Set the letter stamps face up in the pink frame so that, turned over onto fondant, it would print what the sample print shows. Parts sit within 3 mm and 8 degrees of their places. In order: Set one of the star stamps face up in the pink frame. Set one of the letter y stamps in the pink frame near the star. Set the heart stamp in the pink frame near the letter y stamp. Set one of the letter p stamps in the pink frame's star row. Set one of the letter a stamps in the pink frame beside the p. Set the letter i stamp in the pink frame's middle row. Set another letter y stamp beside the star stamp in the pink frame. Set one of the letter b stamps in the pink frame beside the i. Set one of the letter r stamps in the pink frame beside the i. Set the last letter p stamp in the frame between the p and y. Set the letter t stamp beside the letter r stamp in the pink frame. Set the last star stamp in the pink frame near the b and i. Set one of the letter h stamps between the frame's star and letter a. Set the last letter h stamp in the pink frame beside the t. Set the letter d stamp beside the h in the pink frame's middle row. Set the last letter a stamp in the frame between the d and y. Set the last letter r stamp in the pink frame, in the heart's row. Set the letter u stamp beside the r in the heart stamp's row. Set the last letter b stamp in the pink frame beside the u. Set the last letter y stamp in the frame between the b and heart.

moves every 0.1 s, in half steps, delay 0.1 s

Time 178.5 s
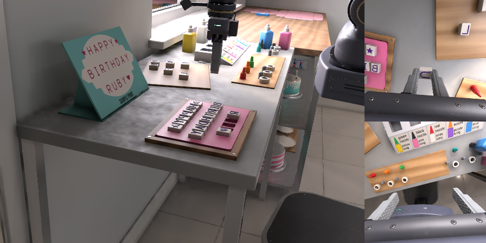C523 R576520585500600500548500588110e650439597 L520568487500600500510500600025e564447473

L512500390500414500500
L512502390499414498500
L513506392498414501500
L513510392498412501500
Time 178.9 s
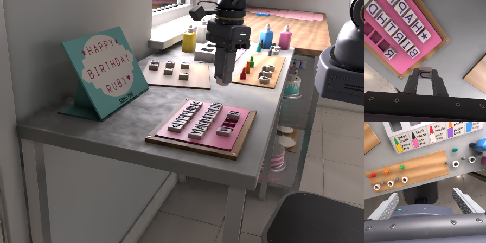C523 R576520584500600500548500588110e650439597 L522569461500600500441500581025e568447466

L512514399500420500500
L511518409500428500500
L509520427500442500500
L508522451498462501500
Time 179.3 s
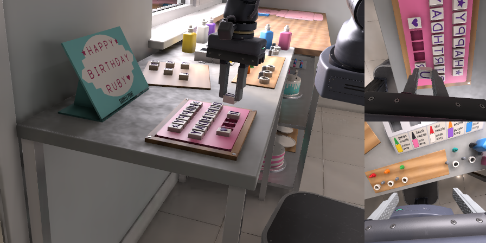C523 R576520584500600500548500588110e650439597 L525573442500600501408500540025e564450463

L504518473498480501500
L503512489
hold
hold
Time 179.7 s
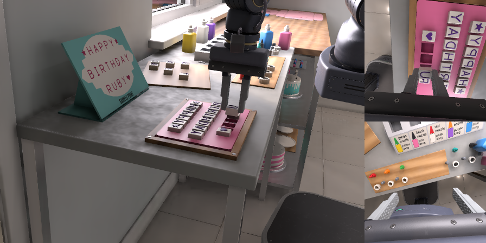C523 R576520584500600500548500588110e650439597 L525576438500600500405500531025e562452462

L501498502500500500500
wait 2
L503498501
hold
L504498503
hold
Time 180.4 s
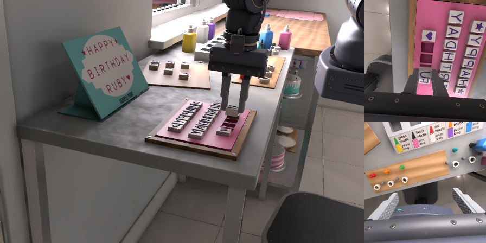C523 R576520584500600500548500588110e650439597 L525576438500600500405500531025e561452462

hold
hold
L503508501
L503518501
L501520502
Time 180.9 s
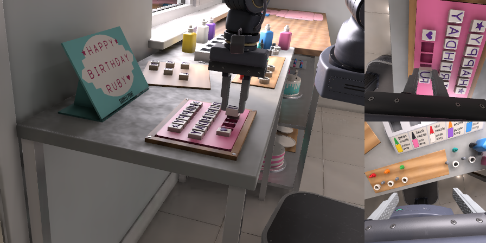C523 R576520584500600500548500588110e650439597 L525577439500600500405500531025e561452462

L501514502
L502510499
L503508501
L503506501
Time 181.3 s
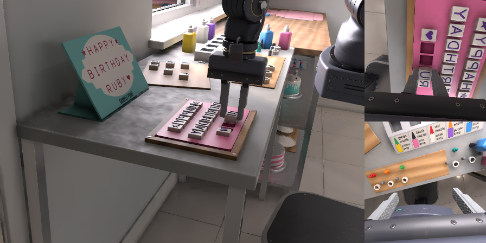C523 R576520584500600500548500588110e650439597 L525581439500600500405500531025e558455461

L503506501
hold
hold
L503500501500500500510
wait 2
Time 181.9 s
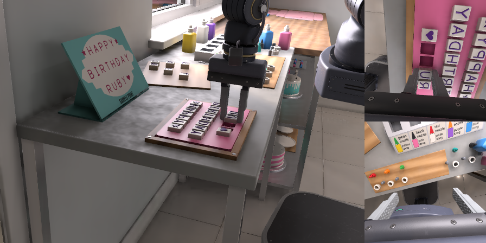C523 R576521584500600500548500588110e650439597 L525581439500600500405500531025e557455461

hold
hold
L500486500
L501474502
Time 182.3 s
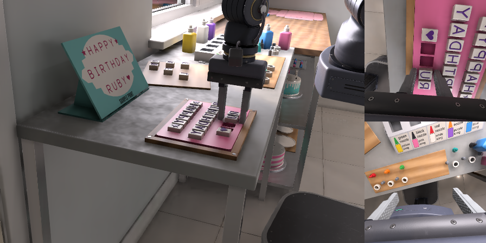C523 R576521584500600500548500588110e650439597 L525582439500600500405500531035e558455461

L497466511
L492466524500498500500
L479468547500496500500
L470470568500496500500
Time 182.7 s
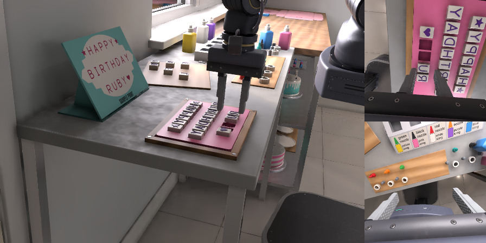C523 R576520584500600500548500588110e650439597 L523575442500600500405500530035e561451465

L460474587500494500500
L453478597500494500500
L453486604500494500500
L454492603501492502500
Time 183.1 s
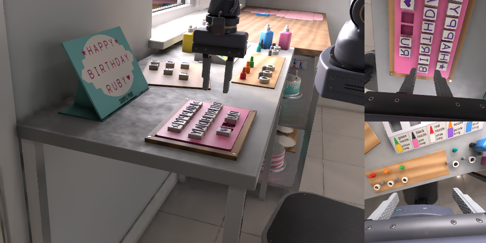C523 R576521585500600500548500588110e650439597 L514570461500600500404501527035e560450475

L452496602501492502500e478512548
L452498602500494500500
L454498601500494500500
L451498605501492502500
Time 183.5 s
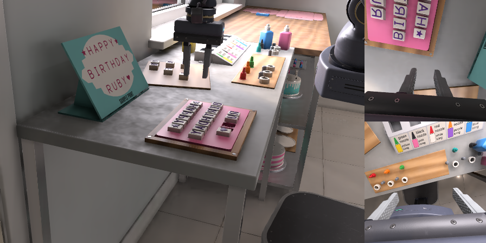C523 R576520584500600500548500588110e650439597 L504570482500600500402501521035e555453486

L451498605501492502500
L451500605500494500500
L454500601500494500500
L454502601501494502500
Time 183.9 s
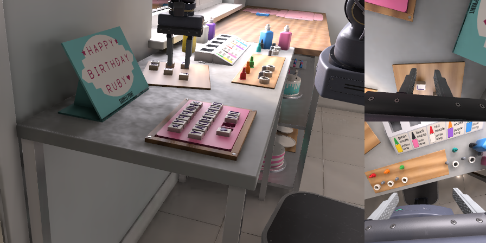C523 R576521585500600500548500588110e650439597 L493570504500600499401501516035e550460500

L454506601501492502500
L454512601501492502500
L456516593502494499500
L464518578502496499500
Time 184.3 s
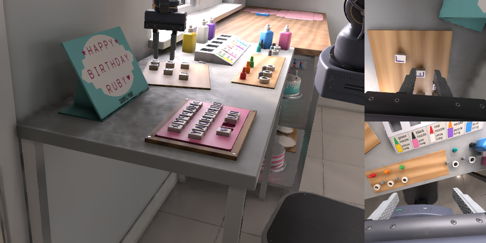C523 R576521585500600500548500588110e650439597 L483572526500600499401500511035e545470512

L475522551501496502500
L485522532
L492514515
hold
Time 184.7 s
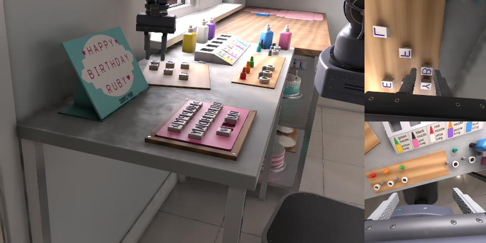C523 R576521585500600500548500588110e650439597 L478576536500600500400500509035e542478517

hold
hold
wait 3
L501498497
hold
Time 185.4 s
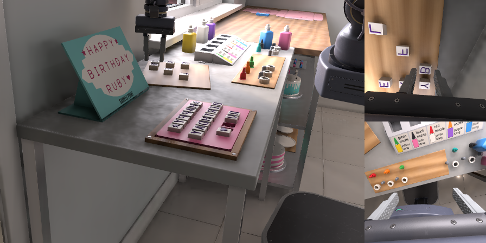C523 R576521585500600500548500588110e650439597 L477577536500600500400500509035e542478517

hold
hold
L502510499
L504520498
L504520498
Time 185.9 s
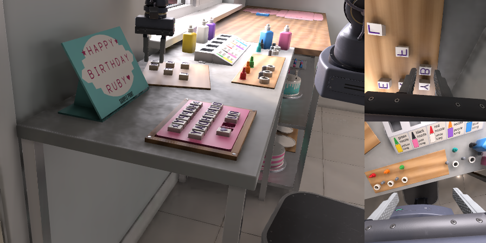C523 R576521585500600500548500588110e650439597 L477579536500600500400500509035e542479517

L502514499
L502508499
hold
L502500499
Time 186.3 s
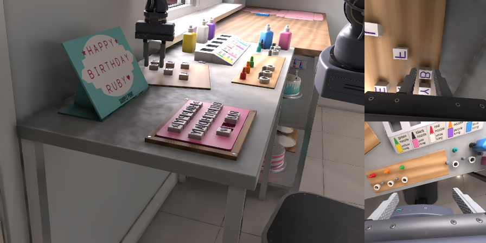C523 R576521585500600500548500588110e650439597 L477581536500600500400500509035e541480517

hold
hold
hold
L502498499500500500481
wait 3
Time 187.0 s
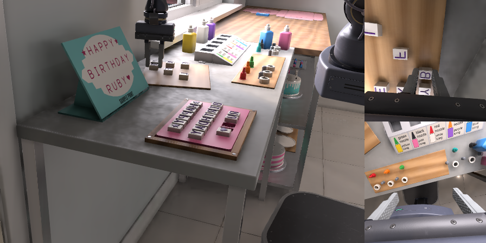C523 R576521585500600500548500588110e650439597 L477581536500600500400500509025e541480517

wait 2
L502494499
L502486499
L502476499
L502466499
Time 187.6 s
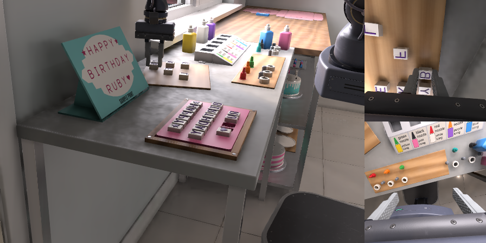C523 R576521585500600500548500588110e650439597 L477580536500600500400500509025e541479517

L504464495
L509468486
L516474467500502500500
L525476444500504500500
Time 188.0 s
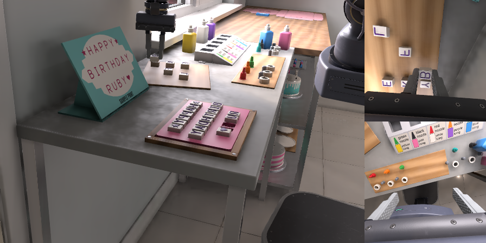C523 R576521585500600500548500588110e650439597 L478573534500600500400500509025e544473514

L534478423500504500500
L540480409500506500500
L544484403500506500500
L544488403499506498500
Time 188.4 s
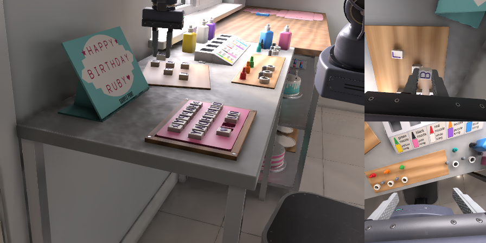C523 R576521585500600500548500588110e650439597 L486569517499600500401499513025e549462504

L544494403499506498500
L545496400500506500500
L546498402500506500500
L544498403500506500500
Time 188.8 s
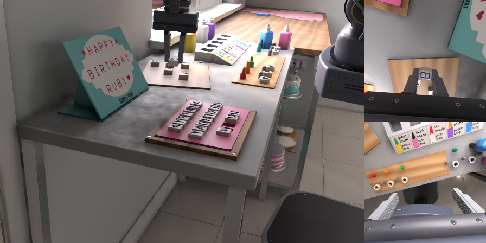C523 R576521585500600500548500588110e650439597 L495568497500600501401500517025e553455492

L544498403499506498500
L544498403497506499500
L544498403498506501500
L545498404500506500500
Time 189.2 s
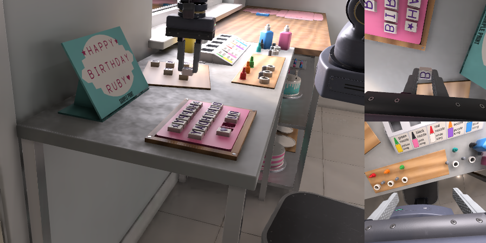C523 R576520585500600500548500588110e650439597 L503568478500600500402500521025e556452483

L545500404500506500500
L546502402500508500500
L544506403500508500500
L545510400500506500500
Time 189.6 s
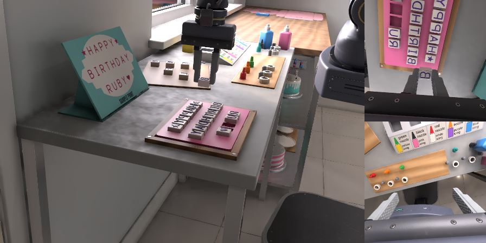C523 R576520584500600500548500588110e650439597 L512568458500600500403500526025e561450472

L540514409500504500500
L538518417497504499500
L530520437497504499500
L521522458500504500500
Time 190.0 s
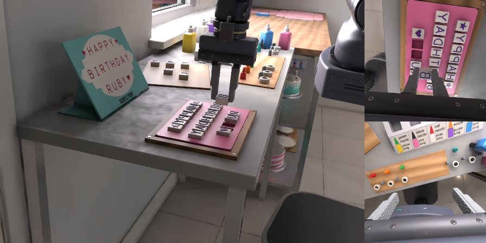C523 R576520584500600500548500588110e650439597 L520572439500600500404500530025e562451463

L512518476
L504512491
hold
L503500501
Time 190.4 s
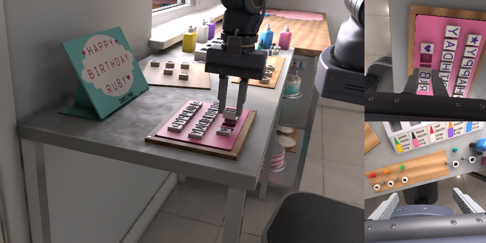C523 R576520584500600500548500588110e650439597 L523576432500600500405500531025e560454459

hold
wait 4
L502498504
hold
hold
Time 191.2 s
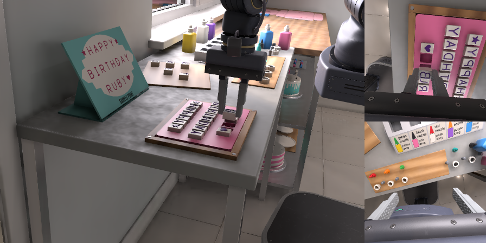C523 R576520584500600500548500588110e650439597 L523576433500600500405500531025e560454460

hold
L504508500
L504518498
L502520499
L501514502
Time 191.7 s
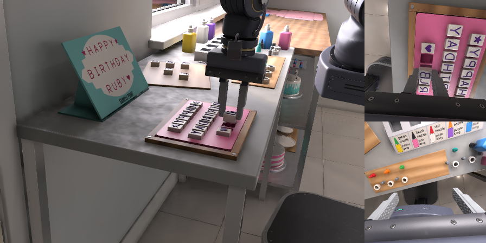C523 R576520584500600500548500588110e650439597 L523579433500600500405500531025e558455459

L503510501
L503506501
L502506499
L503506501
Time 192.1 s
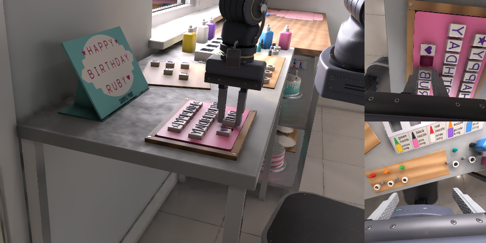C523 R576520584500600500548500588110e650439597 L523581433500600500405500531025e557456459

hold
L501500502
hold
hold
L503500501500500500510
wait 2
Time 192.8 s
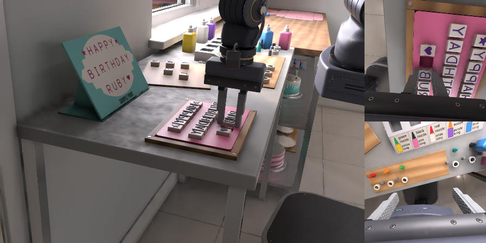C523 R576521584500600500548500588110e650439597 L523581433500600500405500531025e556457459

hold
hold
hold
L503492501
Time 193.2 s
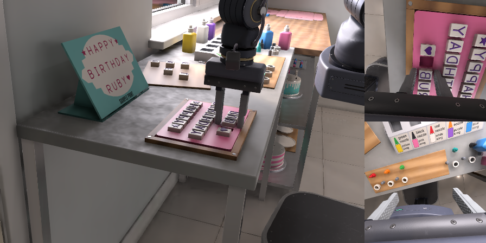C523 R576520584500600500548500588110e650439597 L523582433500600500405500531035e556457458

L503480501
L499470507
L495468516
L487468536500498500500
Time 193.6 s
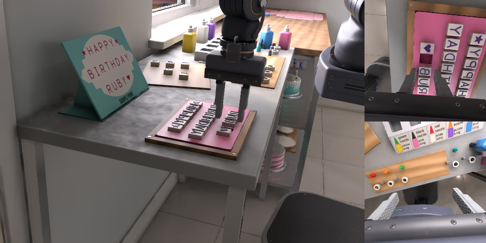C523 R576520584500600500548500588110e650439597 L523578434500600500405500531035e558455459

L479470559500496500500
L469472584500496500500
L464476600500494500500
L463482605500494500500
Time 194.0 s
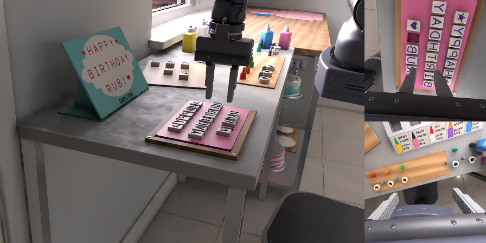C523 R576521584500600500548500588110e650439597 L516571450500600500404500528035e560451468

L459486607500494500500
L458492610500494500500
L461496606501494502500
L461498606501494502500
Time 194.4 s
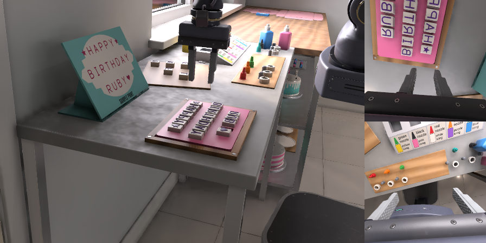C523 R576521585500600500548500588110e650439597 L507570473500600500403500524035e557451480

L457498608500494500500
L459498607500494500500
L461498606501494502500
L460498609501494502500
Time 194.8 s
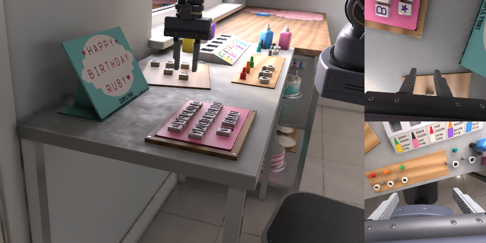C523 R576521585500600500548500588110e650439597 L498570495500600500402500519035e553455494

L459500607500494500500
L458500605500494500500
L459502607501494502500
L460506604501494502500
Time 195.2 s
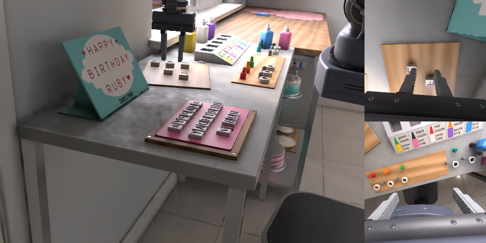C523 R576521585500600500548500588110e650439597 L489570518500600499401500515035e550463507

L461510606501494502500
L462514601500494500500
L464518591
L474520570503496501500
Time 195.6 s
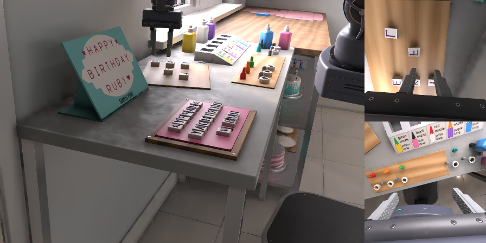C523 R576521585500600500548500588110e650439597 L482572537500600499401501511035e547472517

L483522545
L491516523
L497508506
hold
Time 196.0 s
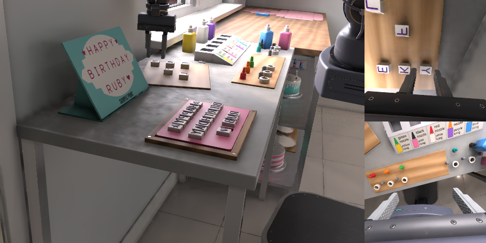C523 R576521585500600500548500588110e650439597 L478577546500600500400500510035e543481522

hold
L502498499
L502504499
L502514499
L502520499
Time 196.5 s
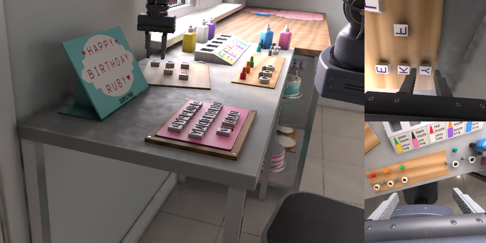C523 R576520585500600500548500588110e650439597 L478578546500600500400500510035e543482522

L502516499
L502510499500498500500
L502504499
L502502499
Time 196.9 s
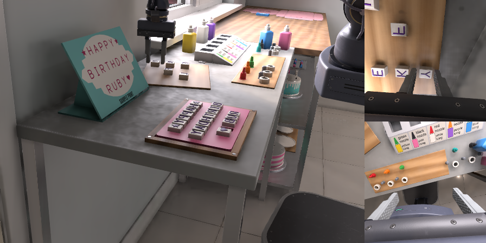C523 R576521585500600500548500588110e650439597 L478581546500600500400500509035e542483523

hold
hold
hold
L502498499500500500481
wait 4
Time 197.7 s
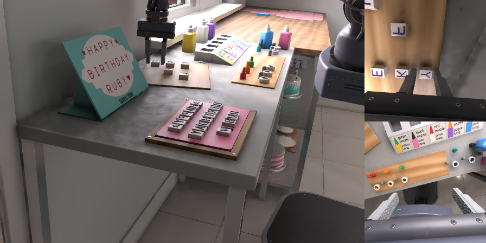C523 R576521585500600500548500588110e650439597 L478581546500600500400500509029e542484523

hold
hold
hold
L502494499
L502486499
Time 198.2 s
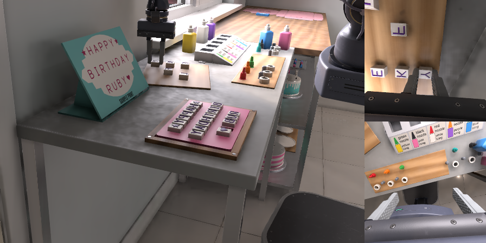C523 R576521585500600500548500588110e650439597 L478581546500600500400500509025e542483523

L502474499
L502466499
L503466494
L507472483500502500500
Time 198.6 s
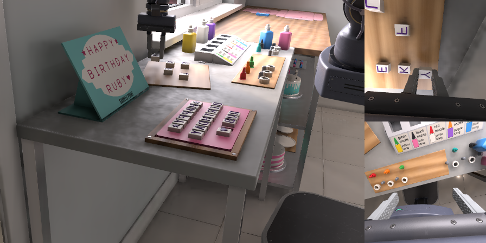C523 R576521585500600500548500588110e650439597 L478575546500600500400500509025e544480522

L513474464
L521476441500504500500
L531478421
L535482407500506500500
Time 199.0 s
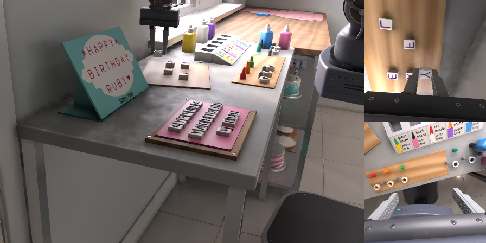C523 R576521585500600500548500588110e650439597 L482571534500600500401500511025e547471516

L538484399500506500500
L539488394500506500500
L540490396497504499500
L539494398497506499500
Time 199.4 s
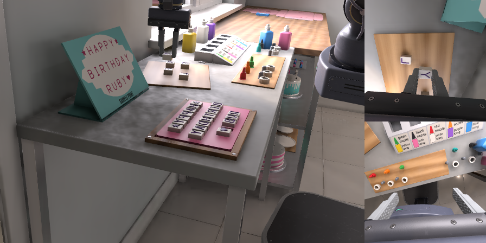C523 R576520585500600500548500588110e650439597 L490568513500600500401500515025e551460504

L538496396500506500500
L538498396500506500500
L538498396500506500500
L540500396
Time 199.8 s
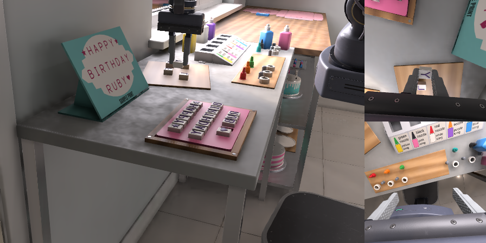C523 R576520585500600500548500588110e650439597 L498568491500600500402500520025e554454491

L538498399500504500500
L538498399499506498500
L538498401499506498500
L539500398500506500500
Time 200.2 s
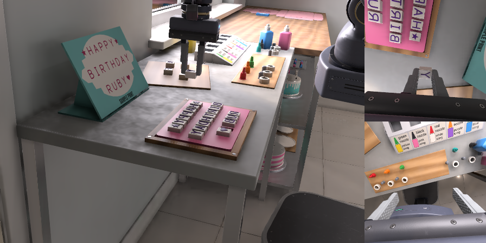C523 R576521585500600500548500588110e650439597 L506568470500600500403500523025e558451479

L538502399498506501500
L538504399498506501500
L540506396
L539510398500504500500
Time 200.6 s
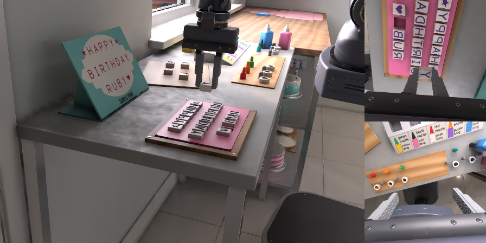C523 R576520584500600500548500588110e650439597 L514569448500600500404500527025e560451468

L538514404500506500500
L532516415500506500500
L526518432
L519522454
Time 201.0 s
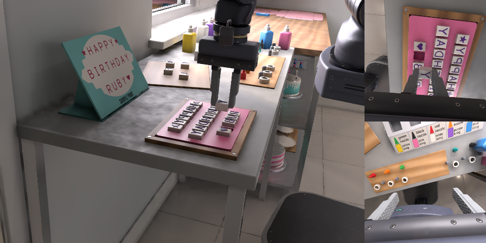C523 R576520584500600500548500588110e650439597 L520573430500600501405500531025e560453460

L510518477498502501500
L505510493
hold
hold
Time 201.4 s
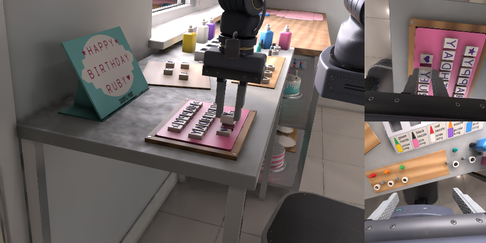C523 R576520584500600500548500588110e650439597 L521576427500600500405500531025e558455458

hold
L500510500
L500520500
L502518499
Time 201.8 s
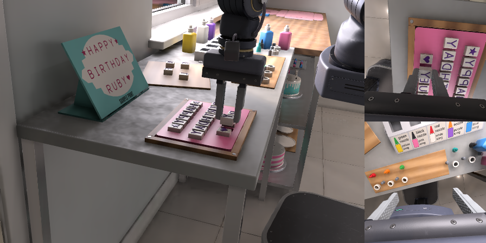C523 R576520584500600500548500588110e650439597 L521578427500600500405500531025e557457458

L503512501500500500500
L503508501
L503508501
L503506501
